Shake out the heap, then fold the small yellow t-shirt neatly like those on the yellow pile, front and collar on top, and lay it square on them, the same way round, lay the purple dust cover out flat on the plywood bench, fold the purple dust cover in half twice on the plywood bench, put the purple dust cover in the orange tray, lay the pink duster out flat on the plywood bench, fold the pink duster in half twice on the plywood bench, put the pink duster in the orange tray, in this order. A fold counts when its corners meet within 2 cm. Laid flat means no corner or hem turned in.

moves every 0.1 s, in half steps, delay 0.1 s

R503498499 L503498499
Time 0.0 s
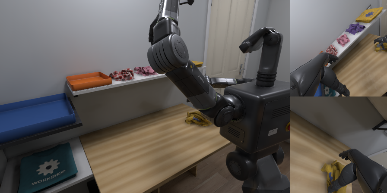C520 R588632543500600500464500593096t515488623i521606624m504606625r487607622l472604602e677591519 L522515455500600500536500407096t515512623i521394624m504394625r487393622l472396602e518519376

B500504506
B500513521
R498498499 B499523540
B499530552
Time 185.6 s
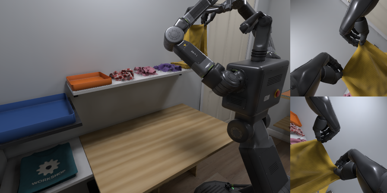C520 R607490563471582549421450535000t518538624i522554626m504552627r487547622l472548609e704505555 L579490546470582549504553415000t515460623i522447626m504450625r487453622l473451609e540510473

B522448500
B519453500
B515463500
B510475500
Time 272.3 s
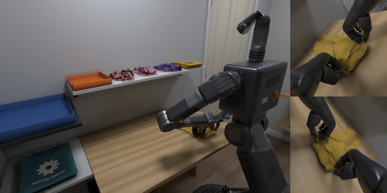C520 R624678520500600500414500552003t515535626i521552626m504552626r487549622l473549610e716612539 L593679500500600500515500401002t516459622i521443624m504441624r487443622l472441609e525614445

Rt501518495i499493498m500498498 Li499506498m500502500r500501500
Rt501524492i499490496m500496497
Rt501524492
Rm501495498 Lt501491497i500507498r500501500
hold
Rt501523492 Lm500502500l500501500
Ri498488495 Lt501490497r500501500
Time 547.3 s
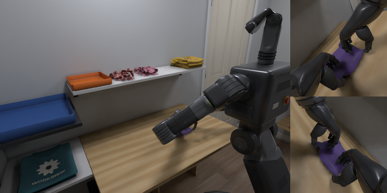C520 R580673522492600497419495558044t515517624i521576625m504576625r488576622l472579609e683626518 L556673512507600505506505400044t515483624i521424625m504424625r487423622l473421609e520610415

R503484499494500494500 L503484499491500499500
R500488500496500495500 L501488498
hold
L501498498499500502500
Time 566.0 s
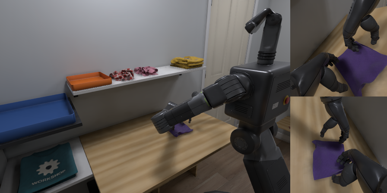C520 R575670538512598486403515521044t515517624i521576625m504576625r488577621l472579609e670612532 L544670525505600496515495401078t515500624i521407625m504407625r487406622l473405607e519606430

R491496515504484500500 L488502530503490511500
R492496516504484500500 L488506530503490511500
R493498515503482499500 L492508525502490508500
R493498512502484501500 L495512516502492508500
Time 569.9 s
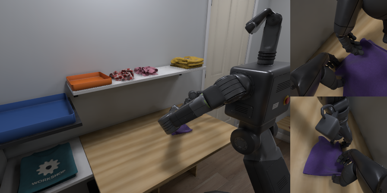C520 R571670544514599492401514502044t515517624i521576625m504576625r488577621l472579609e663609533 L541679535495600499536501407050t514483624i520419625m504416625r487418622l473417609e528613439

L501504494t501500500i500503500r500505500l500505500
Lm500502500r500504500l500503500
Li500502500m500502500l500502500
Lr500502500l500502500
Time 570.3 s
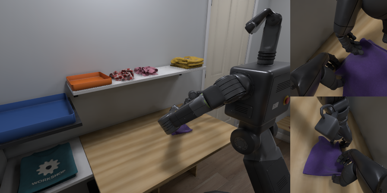C520 R571670544514599492401514502044t515517624i521576625m504576625r488577621l472579609e663609533 L541679535495600499536501407045t515482624i521422625m504421625r487426622l473424609e528613439

L501504498l500501500
L500504500t500502500i500499500m500499500r500497500l500497500
L499504502t500506500i500495500m500495500r500491500l500491500
L499504502t501506500i500494500r500489500l500492500
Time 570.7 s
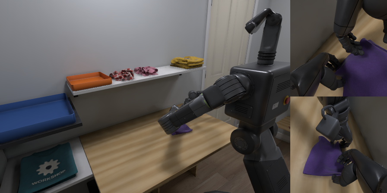C520 R571670544514599492401514502044t515517624i521576625m504576625r488577621l472579609e663609533 L541679535495600499536501407046t514483624i521423625m504422625r487426622l473424609e528613439

L499504502t501506500m500496500l500493500
L499504502t501508500i500494500m500496500r500494500l500495500
L499504502l500495500
L498504503t501510500i500492500m500495500r500495500l500495500
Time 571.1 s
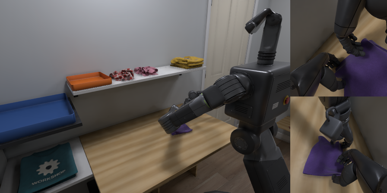C520 R571670544514599492401514502044t515517624i521576625m504576625r488577621l472579609e663609533 L540679537495600499536501407058t514489624i521416625m504416625r487416622l472414609e529613440

Lt501509500
Lt501508500i500495500
hold
hold
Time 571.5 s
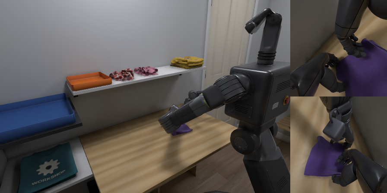C520 R571670544514599492401514502044t515517624i521576625m504576625r488577621l472579609e663609533 L540679537495600499536501407071t515497624i521410625m504412625r487412622l472410609e529613441

Li499500501
Lt502501501
Lt501499501r500502500l500501500
Lt501491501i500504500m500502500r500505500l500504500
Lt501485500i500507500m500503500l500504500
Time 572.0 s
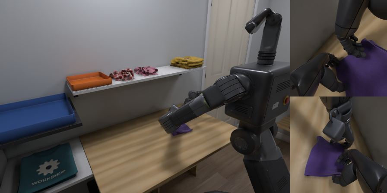C520 R571670544514599492401514502044t515517624i521576625m504576625r488577621l472579609e663609533 L540679537495600499536501407072t515498625i521409626m504412625r487412622l473411609e529613441

L501498498t501482500i500508500m500504500l500502500
Lt501490500i500504500m500501500r500499500l500499500
L501496498t500504500i500497500m500496500r500494500l500496500
L501490498t500514500i500492500m500493500r500492500l500495499
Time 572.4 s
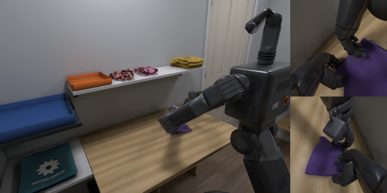C520 R571670544514599492401514502044t515517624i521576625m504576625r488577621l472579609e663609533 L540679537495600499536501407053t515484625i521416626m504415625r487415622l472413609e529613441

L501484498t500514499
L501476498t500509499m500496500l500497499
L501474498
L501478498t500501500r500499500
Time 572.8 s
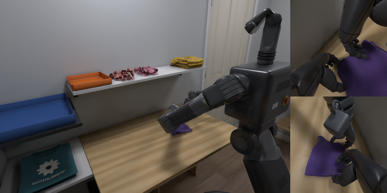C520 R571670544514599492401514502044t515517624i521576625m504576625r488577621l472579609e664609533 L540676537495600499536501407075t515498624i521409626m504409625r487408622l473410609e528612440

L501486498l500498499
L501492498t500499500
hold
hold
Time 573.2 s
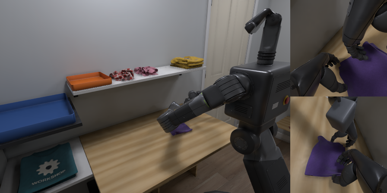C520 R571670544514599492401514502044t515517624i521576625m504576625r488577621l472579609e664609533 L540674537495600499536501407075t515498624i521408626m504408625r487408622l473409609e527611440

hold
L500496500500504500500t500496500m500503500r500502500l499502501
L498496503500508500500t500490500i500505499m500508500r500508500l499508500
L496494507500514500500t500487500i500509499m500512500r500512500l499511500
L496494510500518500500t500487500i500510499m500512500r500512500l500510499
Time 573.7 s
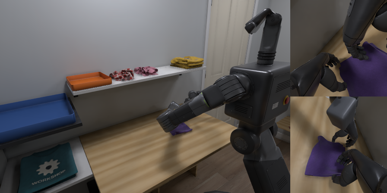C520 R571670544514599492401514502044t515517624i521576625m504576625r488577621l472579609e664609533 L539673538495600499533501406065t515492624i521412626m504413625r487412622l473416610e527611440

L495494509500520500500t500489500i500512500m500512500r500512500l500510500
L496496507501520498500t500490500i500513500m500512500r500512500l500512500
L498494508501518498500t500491500i500512500m500512500r500512500l500513500
L496494510501518498500t500491500i501511500m500512500r500512500l500505500
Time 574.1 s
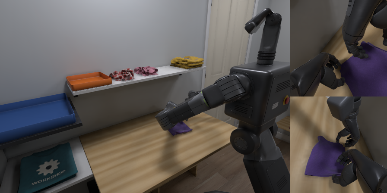C520 R571670544514599492401514502044t515517624i521576625m504576625r488577621l472579609e664609533 L538673540496600500519501402036t515478624i520427625m504429625r487428622l472430609e525608441

L496496510500518500500t500491500i501510500m500505500r500506500l500504500
L496498507500518500500t500497500i500504500m500505500r500505500
L498496508501520498500t500497500i500504500m500502500
L496498507501520498500i500501500
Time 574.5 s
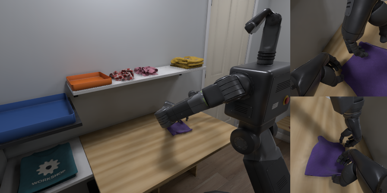C520 R571670544514599492401514502044t515517624i521576625m504576625r488577621l472579609e664609533 L537672542496600500506501400018t515470624i521437625m504437626r487437622l472436609e524606442

L498498508500518500500t501493498i500504499m500502499
L498498508500518500500t500499500i499500500m500501500e496484514
L499500509500520500500t500495498i500503499m500502499e498484515
L498500508502518501500t499502501i500500501m500499500e501488514
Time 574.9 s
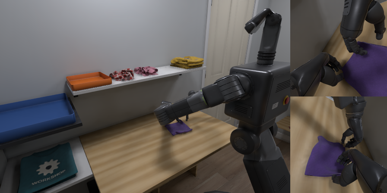C520 R571670544514599492401514502044t515517624i521576625m504576625r488577621l472579609e664609533 L536672543497600501493501400012t516467624i521439625m504439625r487438622l472436609e523603444

L500502507500518500500t500498500i500501500m500500499
L500502504500516500500t501495499i500502500m500501500
L501508503500510500500t500501500i500499500m500499500
L502512501t500503501m500499501
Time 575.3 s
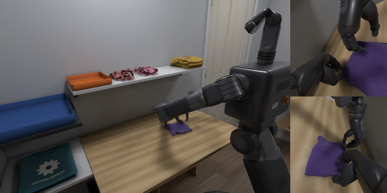C520 R571670544514599492401514502044t515517624i521576625m504576625r488577621l472579609e664609533 L536674545497600501481501402008t516463623i521441625m504440625r487438622l472436609e523601447

hold
hold
L501498498
hold
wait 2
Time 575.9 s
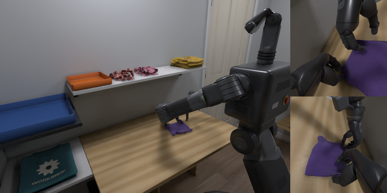C520 R571670544514599492401514502044t515517624i521576625m504576625r488577621l472579609e664609533 L536675545497600502480501402014t515468624i521439625m504439625r487438622l472436609e524602448

L502500501
L503506502
L505512503
L504516500
L503514499
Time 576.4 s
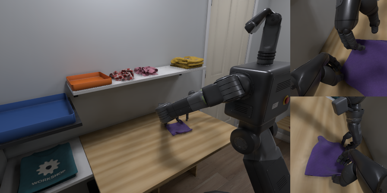C520 R571670544514599492401514502044t515517624i521576625m504576625r488577621l472579609e664609533 L536677546497600501480501402014t515468624i521439625m504439625r487438622l472436609e525603448

L501512498
L501508498
L502508497
L502506497
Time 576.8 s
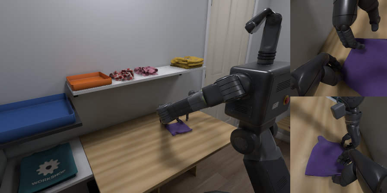C520 R571670544514599492401514502044t515517624i521576625m504576625r488577621l472579609e664609533 L536679546497600502480501402014t515468624i521439625m504439625r487438622l472436609e526604449

hold
L500504496
Li500499501
L501504498t500495500i500503501m500505500r500506500l500505500
Li500504500
L502504501t500495500i500505500m500506500r500506500l500505500
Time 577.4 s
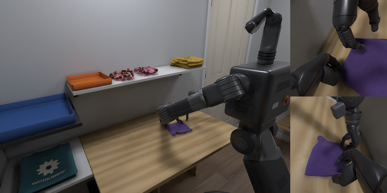C520 R571670544514599492401514502044t515517624i521576625m504576625r488577621l472579609e663609533 L536679546497600502480501402013t515467625i521440626m504439626r487439622l472437609e527604449

L502504501t500494500i500506500m500506500r500506499l500505500
L503502502i500505500m500506500r500506500l500505500
L502504501t500494500i500506500m500506500r500506500l501506500
L503504499t500493500i500507499m500506500r500505500l501506500
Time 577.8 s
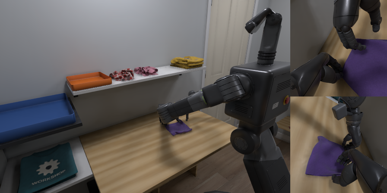C520 R571670544514599492401514502044t515517624i521576625m504576625r488577621l472579609e663609533 L536679547497600502480501402001t515462625i521446626m504447626r487448622l472444609e527604450

Lt500492499l500506500
L502502497i500503499m500501499
Lt501492497i500504499m500503498
Lt501487496i499505498m500504498
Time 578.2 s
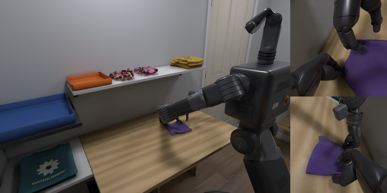C520 R571670544514599492401514502044t515517624i521576625m504576625r488577621l472579609e663609533 L536679547497600502480501402000t515459626i521451625m504452626r487453622l472451609e527604450

Lt501486495i499506497
hold
hold
R492498502 Lt502488496i499507498
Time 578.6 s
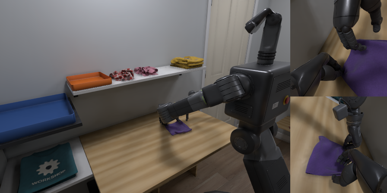C520 R571670544514599492401514502044t515517624i521576625m504576625r488577621l472579609e663609533 L536679547497600502480501402000t514457625i521451625m503452626r487453622l472451609e527604450

R482498506498498499500
R471498508499494497500
R470500510499494497500
R473504507499494497500
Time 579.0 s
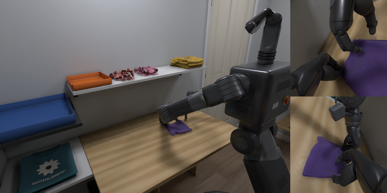C520 R568670545515598492401515500044t515517624i521576625m504576625r488577621l472579609e659608532 L536679547497600502480501402000t513457625i521450625m503452626r487453622l472451609e527604450

R482506506499494497500
R492510502
R497514501500498500500
R500516500
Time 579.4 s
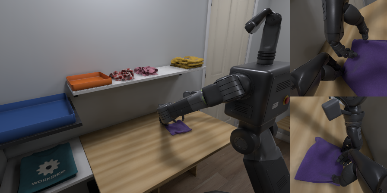C520 R563671547518598492402517496044t515517624i521576625m504576625r488577621l472579609e651606530 L536679547497600502480501402000t513457625i521451625m503452626r487453622l472451609e527604450

R501514498
R503508499
hold
hold
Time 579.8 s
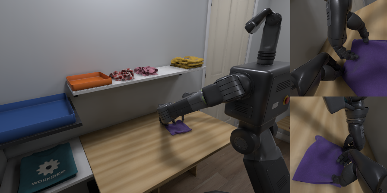C520 R563674547518598492402517495044t515517624i521576625m504576625r488577621l472579609e650607529 L536679547497600502480501402000t513457625i521451625m503452626r487453622l472451609e527604450

hold
R501502498
R501506498
R501510498
R503510499
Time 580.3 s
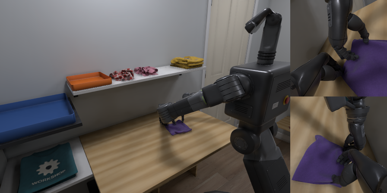C520 R563675547517598492402517495044t515517624i521576625m504576625r488577621l472579609e650607529 L536679547497600502480501402000t513457625i521451625m503452626r487453622l472451609e527604450

R503508499
R503504499
hold
R503502499
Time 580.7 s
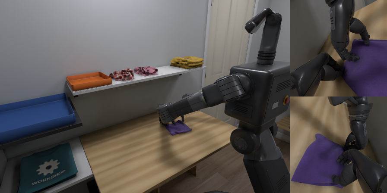C520 R563677547517598492402517495044t515518624i521576625m504576625r488577621l472579609e649608528 L536679547497600502480501402000t513457625i521451625m503452626r487453622l472451609e527604450

R506502501
R514500504
R522500506m500501501
R526500507
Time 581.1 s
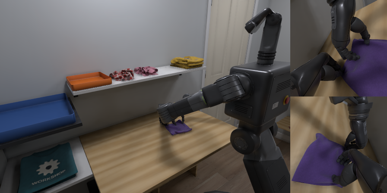C520 R564677547517598492402517495044t515518624i521576625m504577625r488577621l472579609e650608528 L536679547497600502480501402000t513457625i521450625m503452626r487453622l472451609e527604450

R526502507
R526502507m500499500
R526502507m500498500
R526502507m500497500
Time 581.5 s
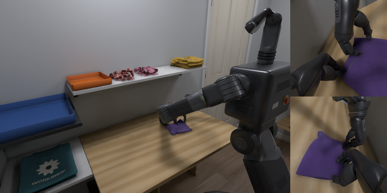C520 R569677549517598492401516495045t515518624i521576625m504578625r488577621l472579609e655609530 L536679547497600502480501402000t514457625i521450625m503452626r487453622l472451609e527604450

R526502507
R526502507
R528502508m500496500
R528502508m500495500
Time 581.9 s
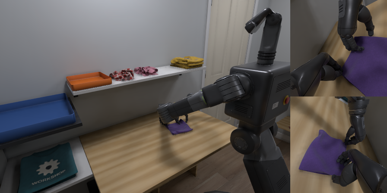C520 R573677550517598492401516495045t515518624i521576625m504578626r488577621l472579609e659610531 L537679548497600502480501402000t513457625i521450626m503452626r487453622l472451609e527604450

R526502507
R525502506
R525500506r499499500
R528502508m499498499
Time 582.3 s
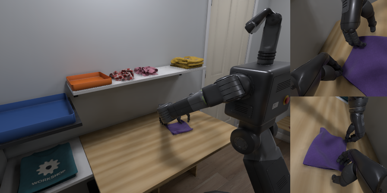C520 R577677551517598492401516495044t515518624i521576625m504576626r488577621l472579609e663610532 L537679548497600502480501402000t513457625i521450626m503452626r487453622l472451609e527604450

R523502505
hold
hold
R503500499m500499500
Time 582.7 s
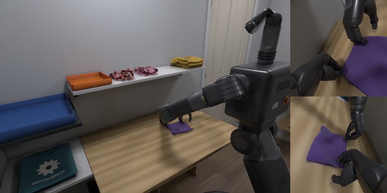C520 R580677552517598492401517495043t515518624i521576625m504575625r487577621l472579609e667610533 L537679548497600502480501402000t513457625i521450626m503452626r487453622l472451609e527604450

Rm501500500
hold
hold
Rr501500500
hold
Rm499500500
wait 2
R503494499m500500501r499499500 Lt503484494i499510496m501505497
R503488499 Lt503482493i499511496m501506497
R500478500m500500501 Lt503481493
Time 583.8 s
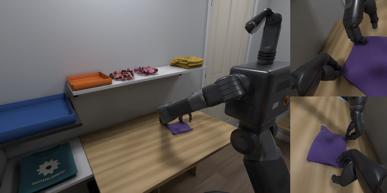C520 R581677552517598492402517495044t515518624i521576625m504577625r488577621l472579609e667610533 L537679548497600502480501402000t513456625i521450625m504452626r487453622l472451609e527604450

R500472500
R501468498r500501500 Li498510496
R502470497m500500499 L502498497
R501474498 L502496497t503489496i499503499m501501498r500497500l500496500
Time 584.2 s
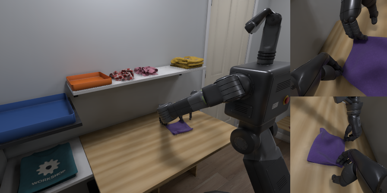C520 R581672552517598492402517496044t515518624i521576625m504576626r487577621l472579609e668609534 L536679548497600502480501402000t513456625i522452625m503452626r487453622l472451609e527604450

R501482498 L502494497t502502498i499495500m500493499r500489501l501493500
L501492498t502512499i500488500m500487499r500483502l499483501
L501492498t502512500i499487501m500489500r500488500l500488500
R500496500 L500490500i500488500m500492500
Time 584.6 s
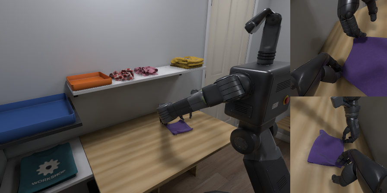C520 R581669552517598492402517495044t515518624i521576625m504576625r487577621l472579609e669608535 L537678547497600502480501402002t514462624i521446626m504443625r487440623l472440610e527604450

L501488498i500495499l501498499
L501480498t500502500i500499499
L501476498l500499500
L501474498
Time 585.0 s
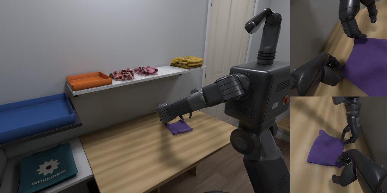C520 R580669552517598492402517495044t515518624i521576625m504576625r487577621l472579609e669608535 L536676547497600502480501402016t515468624i521438625m504438625r487437622l473436609e526603450

L501480498
L503486499
hold
hold
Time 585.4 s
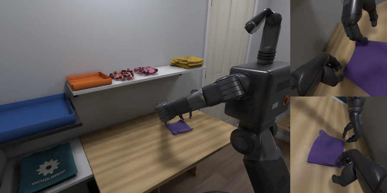C520 R580669552517598492402517495044t515518624i521576625m504576625r487577621l472579609e669608535 L536672547497600502480501402016t515469624i521438625m504438625r487437622l472435609e525601449

L501498498
hold
R499496497500502500500t500494500i500506500m500506500r500506500l501504500 L497492489503500499500t500506500i500494500m500494500r500494500l500493500
R499494495502510501500t500488500i500512500m500511500r500511500l500512500 L490484475504500498500t500512500i500488500m500488500r501490500l500489500
R495492492503518502500t500484500i500516500m500516500r500516500l501513499 L478474456505500496500t500516500i500484500m500484500r500484500l500487500
R495492490502526504500 L468466441508500495500t500517500i500483500m500483500r501488500l500484500
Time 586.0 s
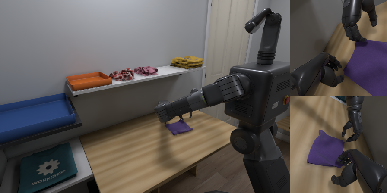C520 R580669552517598492401517498054t515513624i521582625m504582625r487582622l472584609e669608535 L535671545497600503480502402026t515474624i521432625m504432625r487432622l472430609e523601446

R490492489502532504500t500493500l500505498 L466466433509500494500r500488500l500488500
R488494488502532504500 L470474430509500494500
R484496488504532505500 L475480429509498496500
R483498485504532505500 L479484426509496496500
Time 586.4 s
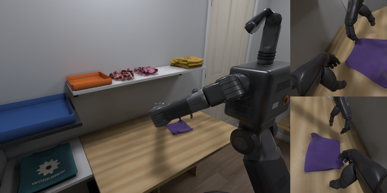C520 R578667550513599491403514519078t515500624i521593625m504593625r487594622l473592608e671610534 L529665533501600509480509402059t515490624i521416625m504416625r488417622l472413609e515599431

R482498484504532505500 L484488422509496496500
R480498483505532503500 L485488421508496498500
R480498483505532503500 L487488422510496499500
R478498482505532503500 L489490423510496499500
